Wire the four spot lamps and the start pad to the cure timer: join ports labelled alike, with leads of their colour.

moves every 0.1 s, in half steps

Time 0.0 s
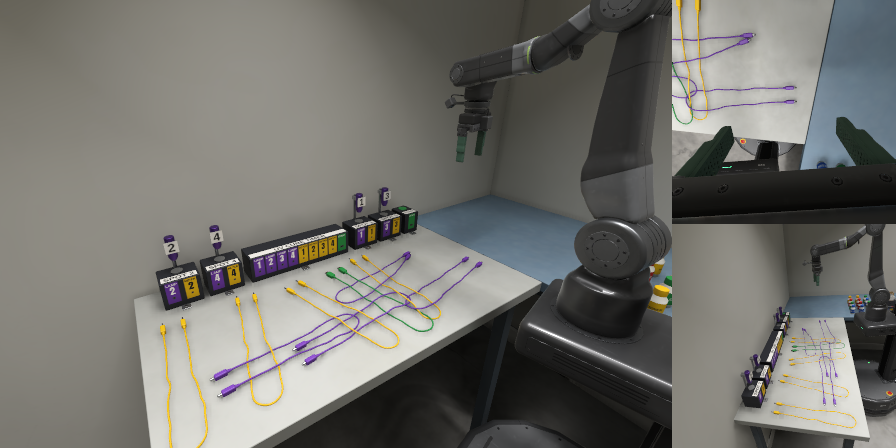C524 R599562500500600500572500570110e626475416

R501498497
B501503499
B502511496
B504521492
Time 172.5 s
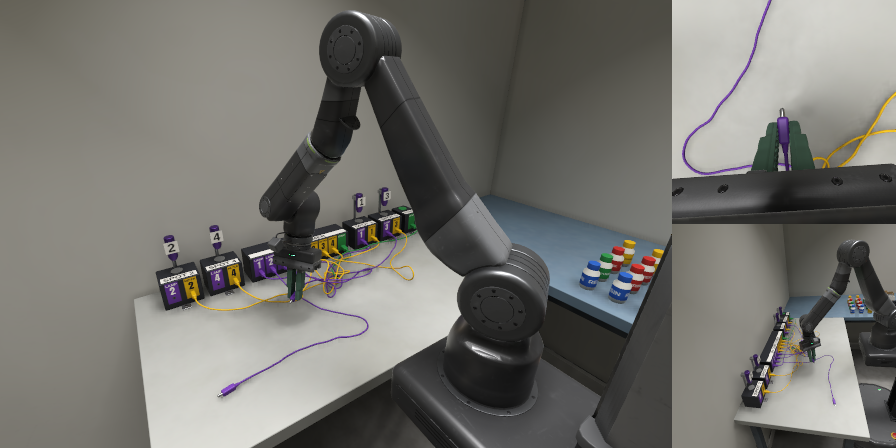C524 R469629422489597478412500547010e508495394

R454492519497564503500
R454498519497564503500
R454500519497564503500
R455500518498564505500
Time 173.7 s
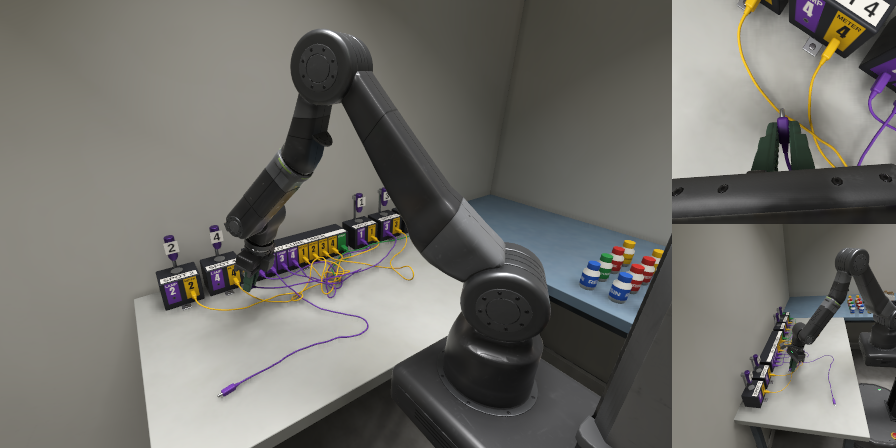C524 R437631435470595513540500592011e497501390

R449502523502562506500
R446508521502560506500
R447514523504558505500
R448526527503552503500
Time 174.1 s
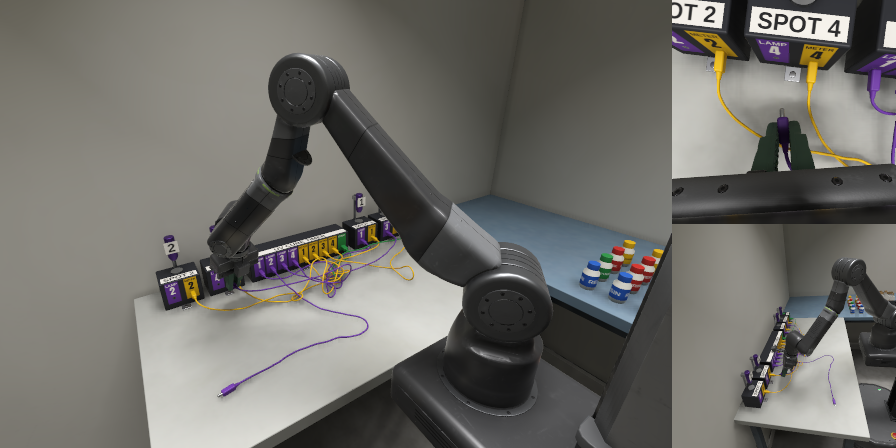C524 R425634440477593527575499566011e489508388

R448538527501544504500
R460542524501526502500
R474536517
R490520508
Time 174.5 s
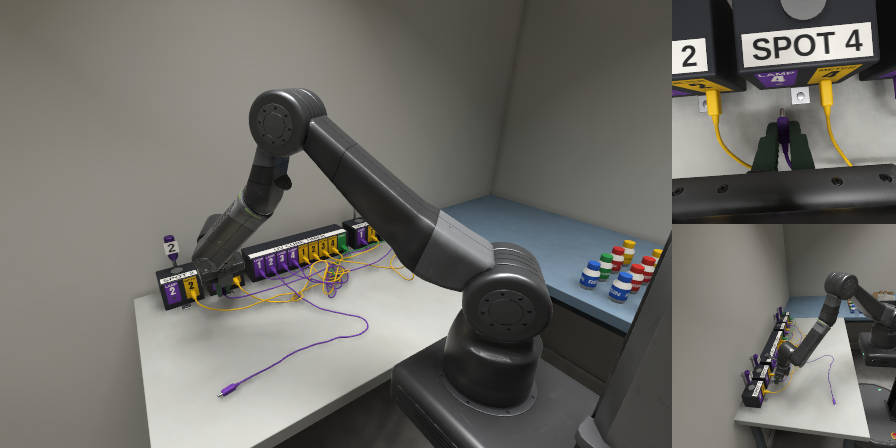C524 R416642445481593531585500553011e480520390

R499504503501500502500
hold
hold
R495498509
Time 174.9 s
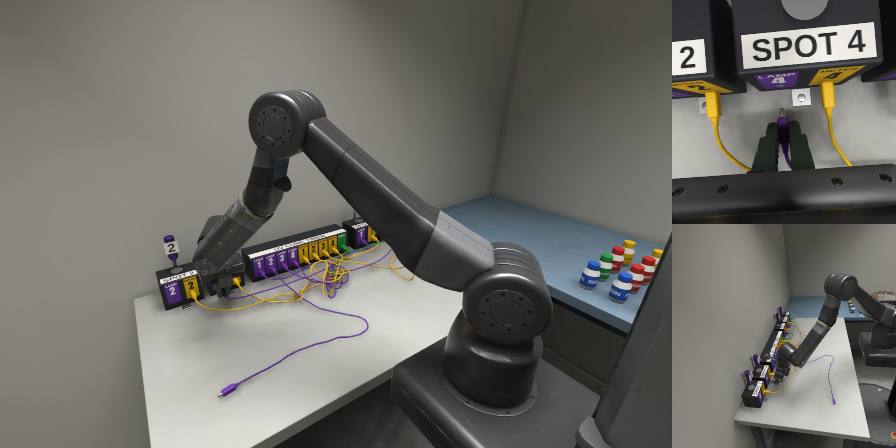C524 R416643445480593531585500553011e479520391

R488496520503500501500
R486496525
R486498525
R489498522
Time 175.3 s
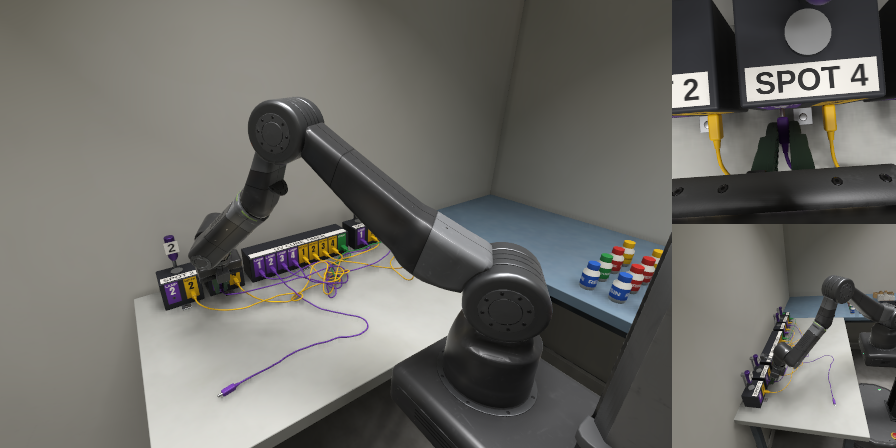C524 R413642450480593532585500553011e478523393

R491498516501500502500
R491498516
R488498518
hold
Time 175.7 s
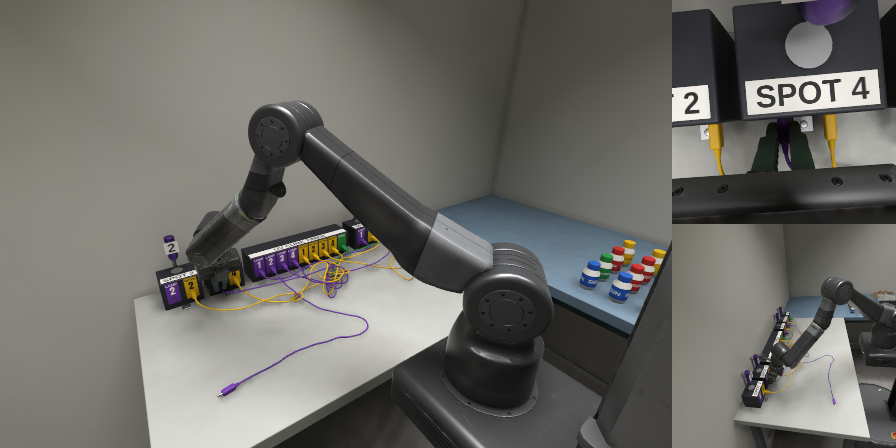C524 R412642452481593532585500553010e477525394

R492498512
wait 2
R499498503
R502498495
R504498494
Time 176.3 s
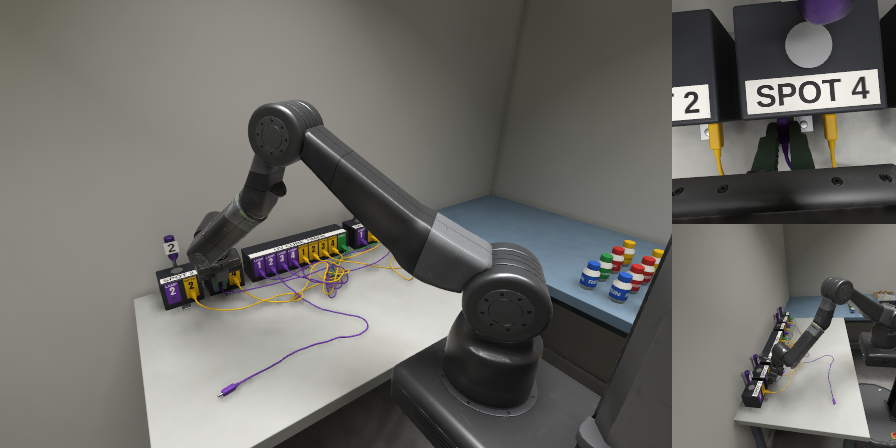C524 R412642452480592532585500553010e478524394

hold
hold
R505496496500500500516
hold
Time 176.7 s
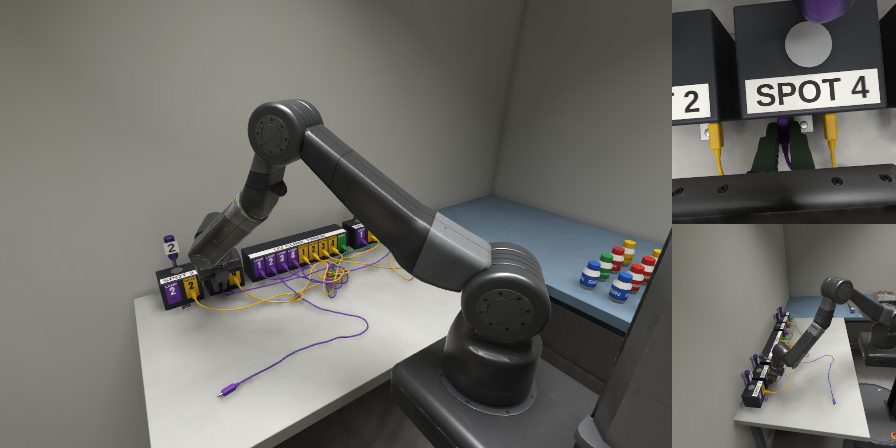C524 R412643452479592533585500553012e478524394

hold
hold
R505486496
R508464488
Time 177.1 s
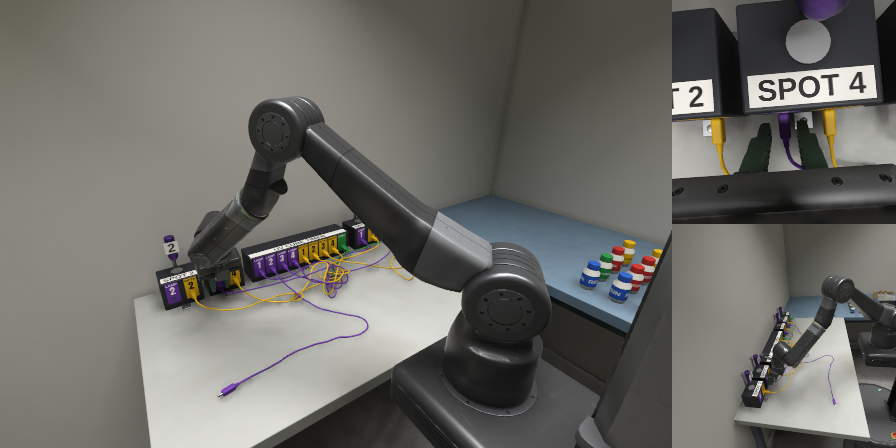C524 R412640451480592533585500553026e478523393

R514448475497494499500
R520444458497482499500
R525454443497472499500
R528470429497462497500
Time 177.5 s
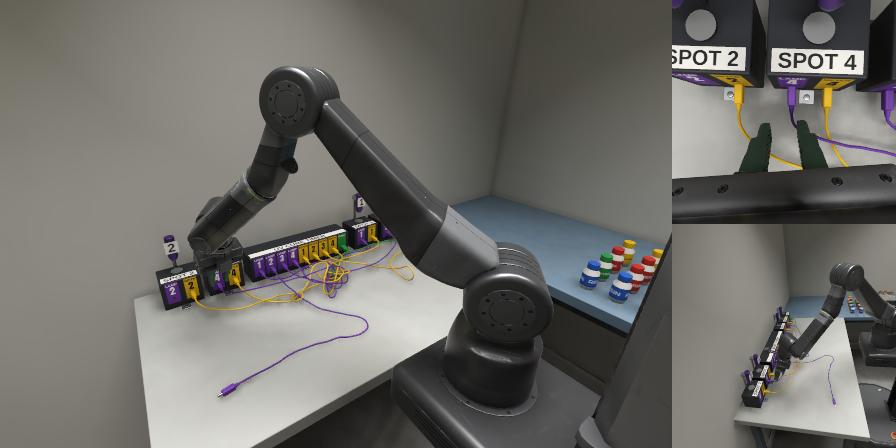C524 R417630440476593528575500566026e485512388

R529486422496454495500
R530496419496450495500
R531502421496448495500
R530504424498446494500
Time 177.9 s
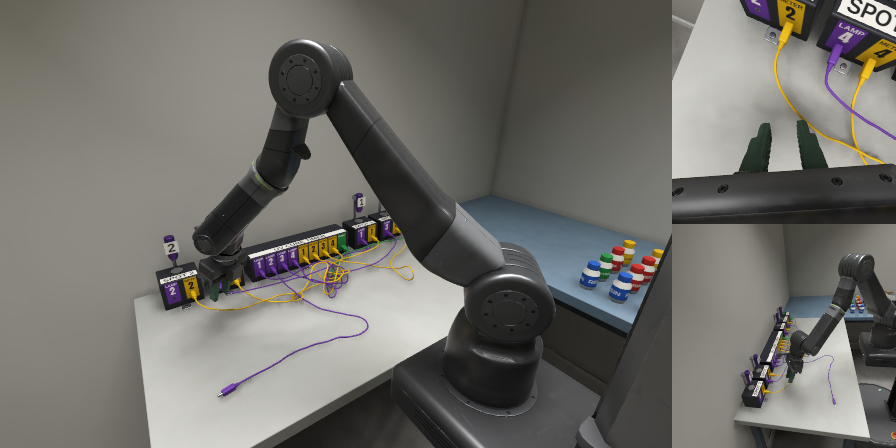C524 R422629425471594516549500587026e490504382

R527502427498444494500
R526502425498442494500
R526504425498442494500
R529506426499442492500
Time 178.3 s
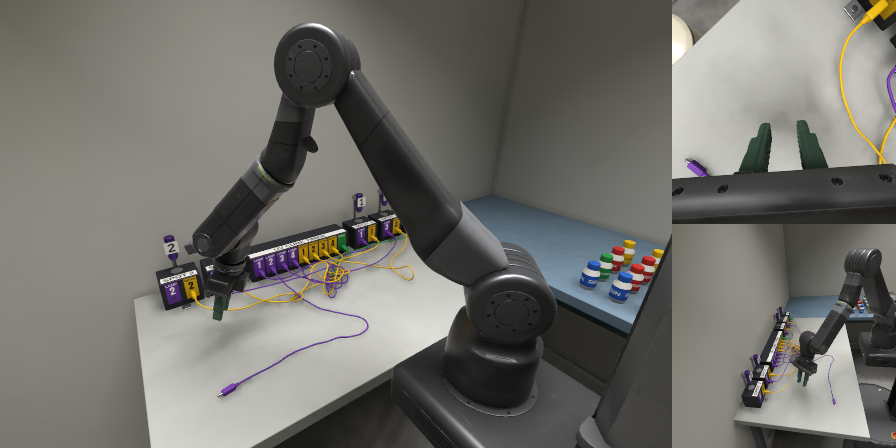C524 R428631406472596501502500600026e493500377

R529506426500442494500
R529510426500444494500
R528512424501444493500
R529514422502446495500
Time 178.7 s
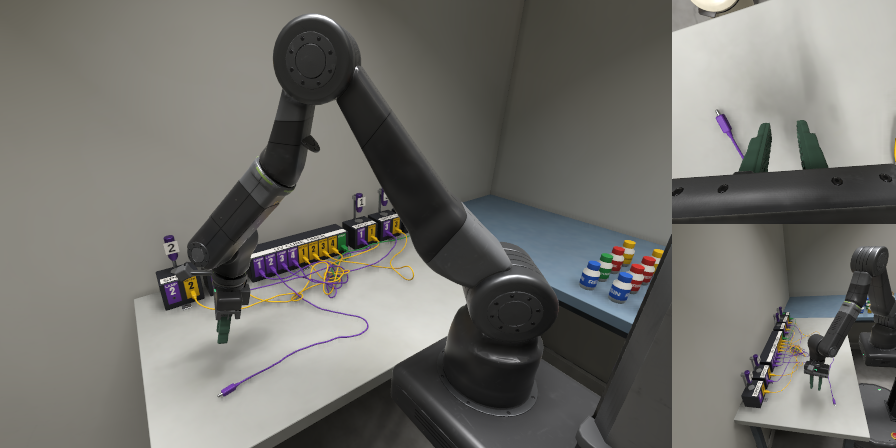C524 R434633389478597491460500592026e493499371

R531518421502450495500
R530520419502454495500
R527520427501462497500
R523516444499474498500
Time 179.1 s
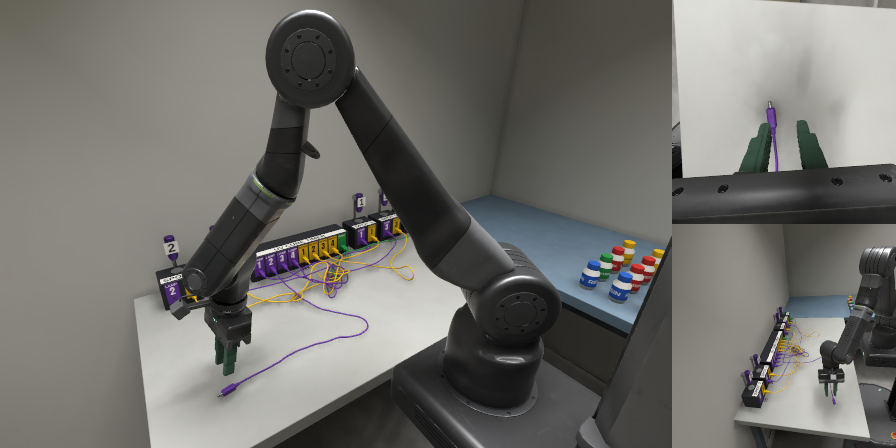C524 R440638373485598487433500574026e492499363

R515510466499486498500
hold
hold
R503498501
hold
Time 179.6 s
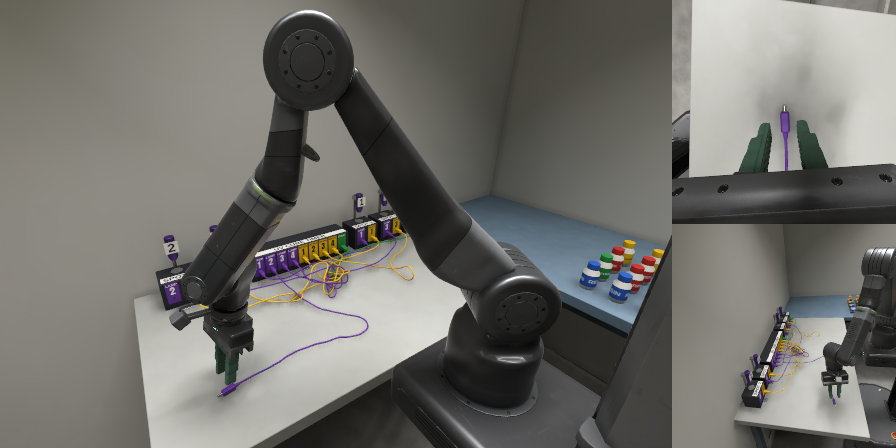C524 R441639370486598486430500572026e491500361

R503508501500502500500
R503526503500506500500
R501534504501508502500
R503532501
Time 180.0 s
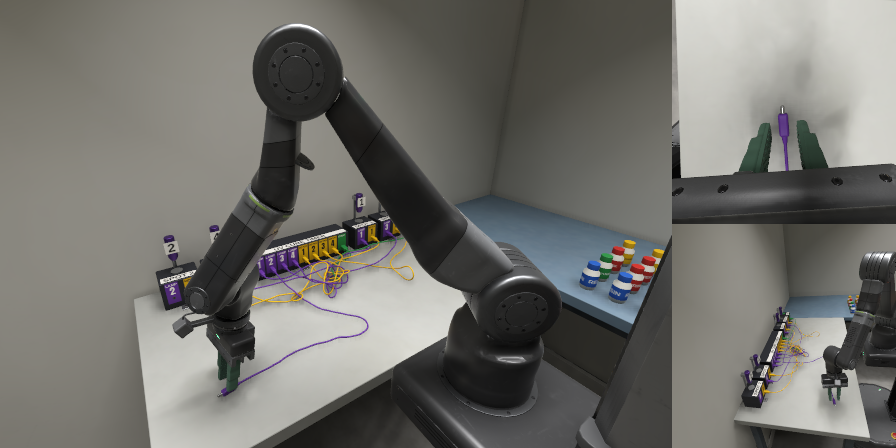C524 R441645370485598487433500574026e488503361

R503526501500502500500
R503522501
R502514499
hold
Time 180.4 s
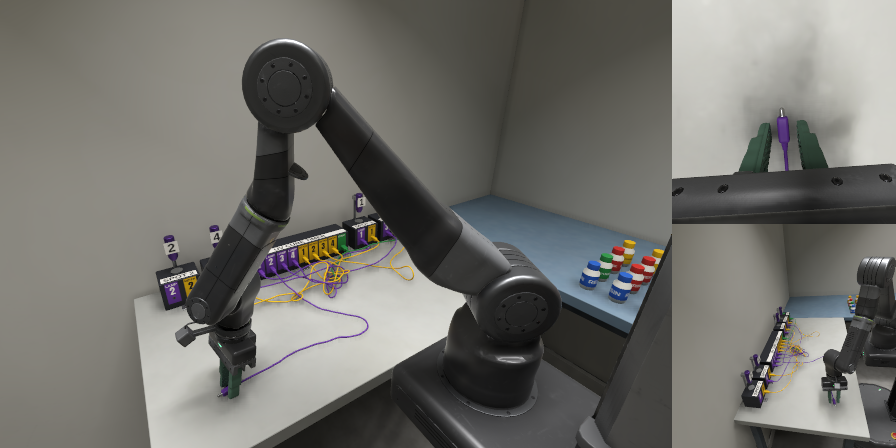C524 R441649370485598487434500575026e485506361

hold
R503498501500500500473
hold
hold
hold
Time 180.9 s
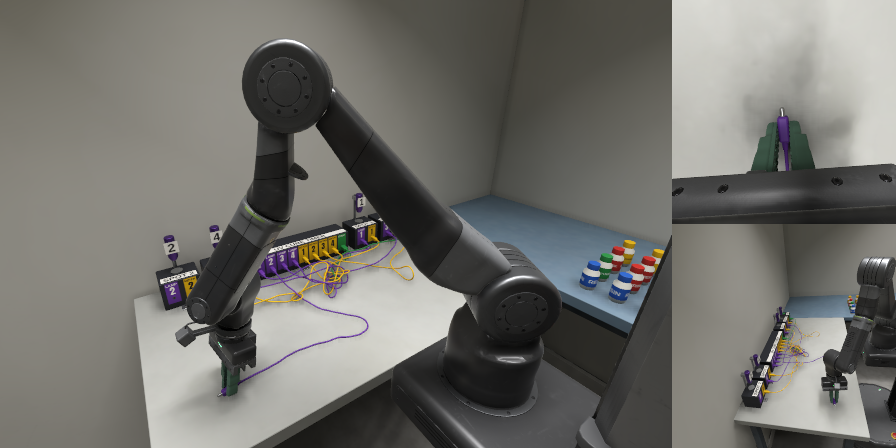C524 R441649370485598487434500575011e485506361

hold
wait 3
R498478505
R490456513500506500500
R480444525500518500500
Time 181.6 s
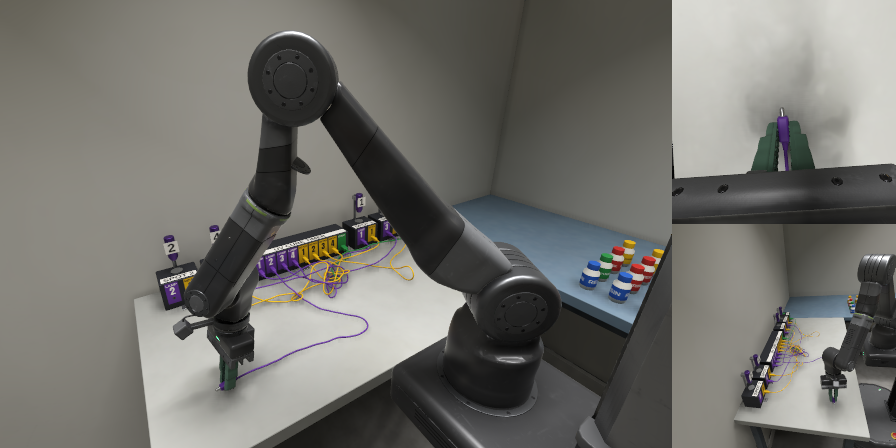C524 R440644372485598487435500576010e487503362

R469444536500532500500
R460456546500542500500
R454472553500546500500
R453486555501550502500
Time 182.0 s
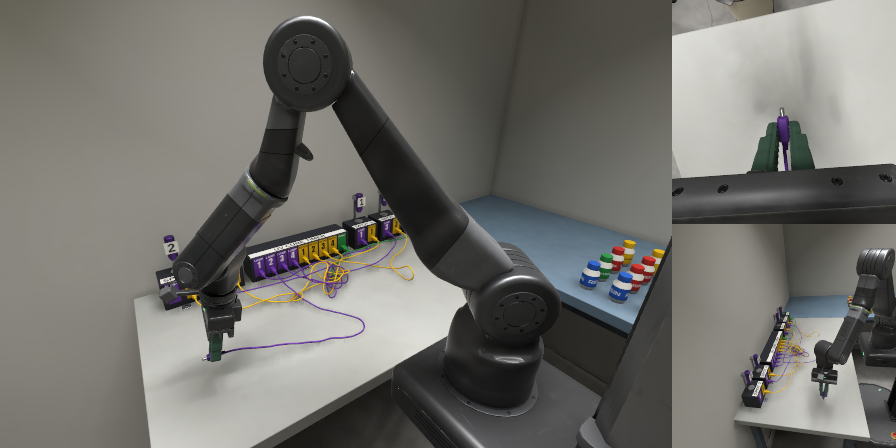C524 R431635381482598492460501592010e490501365

R455494555501554502500
R456498552500554500500
R454498553502554499500
R456498552503556501500
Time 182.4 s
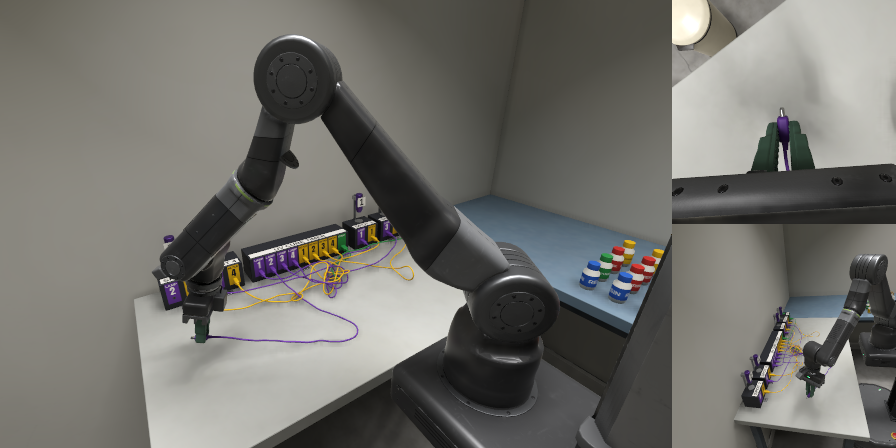C524 R421634394481598500500500600010e486505369

R457498549501556502500
R457498549500556500500
R456498552500556500500
R454498553501556502500
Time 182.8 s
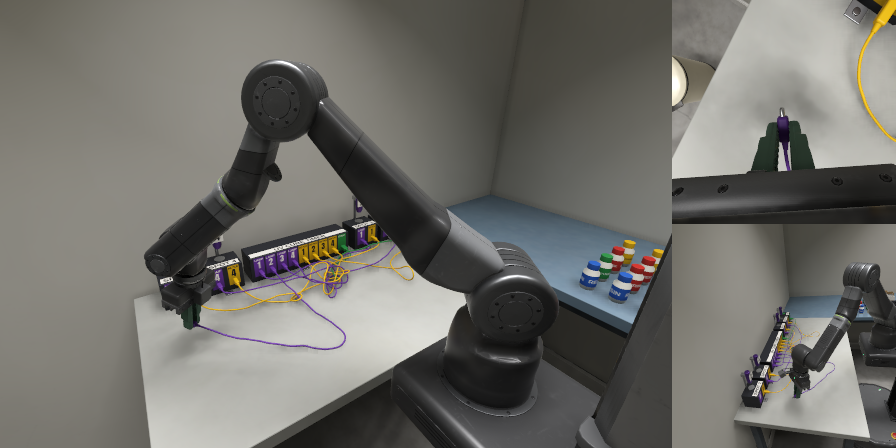C524 R411634405483598508542500591010e481512373

R455498555501554502500
R454500557501552502500
R450504559500548500500
R450514559500544500500
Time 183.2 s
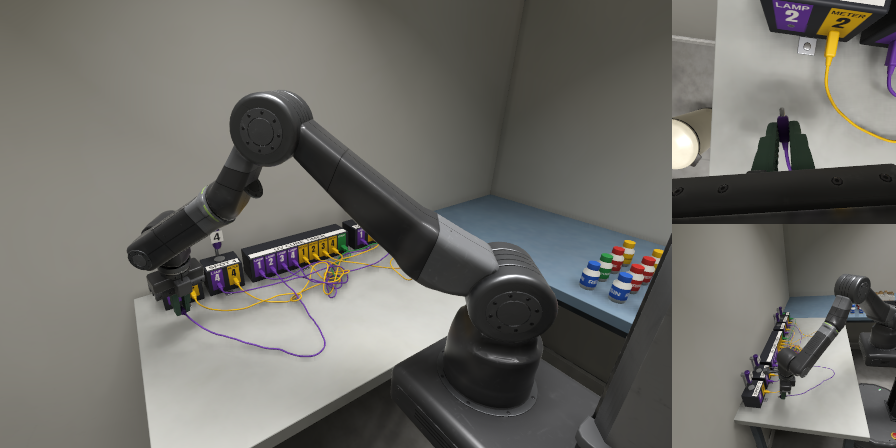C524 R399635418487598514574500567011e474522378

R455524559501536502500
R467530546501520502500
R480528530
R493514514
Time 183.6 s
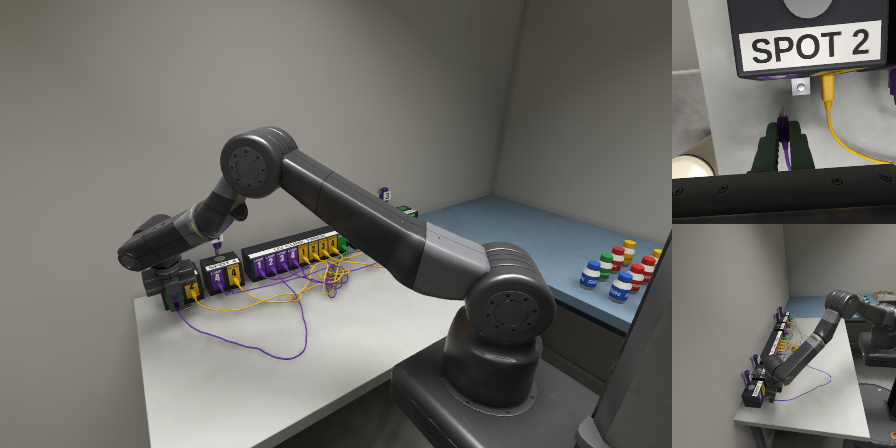C524 R391641428490598516585500553011e468535383

hold
R502496499
hold
hold
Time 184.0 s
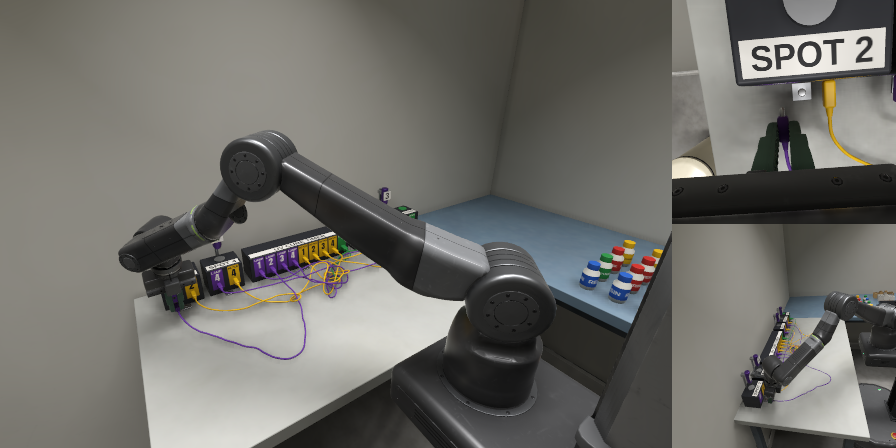C524 R391642429489598517585500553011e468536383

R497498508
R490498519
R486498525
R486498525
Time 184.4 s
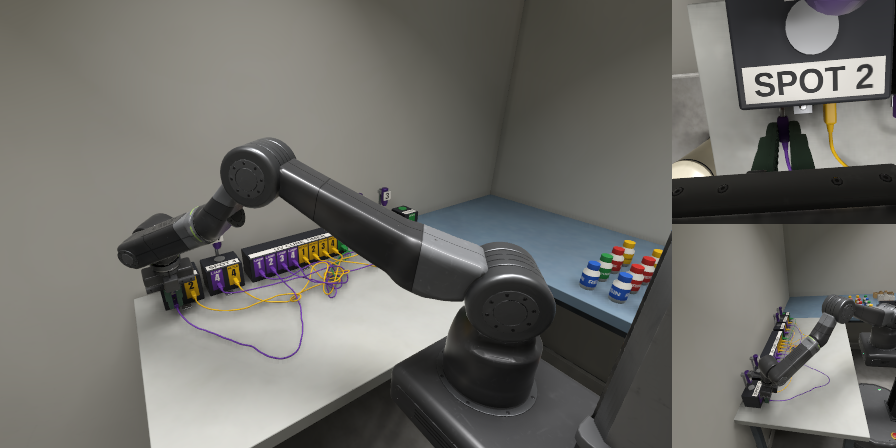C524 R388642433490598516585500553011e467539385

R489496522
R494498517
R490498517
R488498520
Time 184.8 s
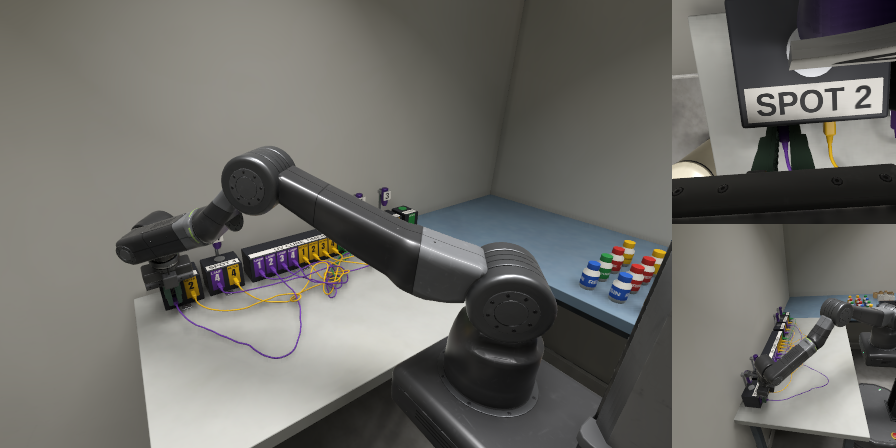C524 R387642435491598516585499553010e466543387

hold
R494498511503500503500
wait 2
R499498503
R504498494
